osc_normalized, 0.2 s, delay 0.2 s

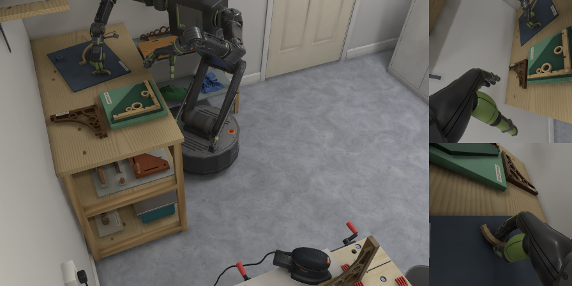R 404 -401 28, 0 0 -100, 90 44 0, 6, tips 15 37 123, 24 57 125, 7 59 124, -9 40 59, -20 38 54. L 612 194 361, 40 -13 -91, -1 99 -14, 96, tips 15 12 123, 21 -106 124, 4 -106 125, -13 -107 122, -28 -104 102. Base. Camera 1728 1132 1370, -61 -36 -71, -52 86 0

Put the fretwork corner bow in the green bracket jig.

[0.078, 0.118, 0.195, 0.002, -0.002, 0.091, 1.00, 0.000, 0.000, 0.000, 0.000, 0.000, 0.000, 0.000, 0.000, 0.000, 0.000, 0.000, 0.000, 0.000, 0.000, 0.000, 0.000, 0.000, 0.000, 0.000, 0.000, 0.000, -1.00, 0.000, 0.000, 0.000, 0.000, 0.000, 0.000, 0.000, 0.000, 0.000, 0.000, 0.000, 0.000, 0.000, 0.000, 0.000, 0.000, 0.000, 0.000]
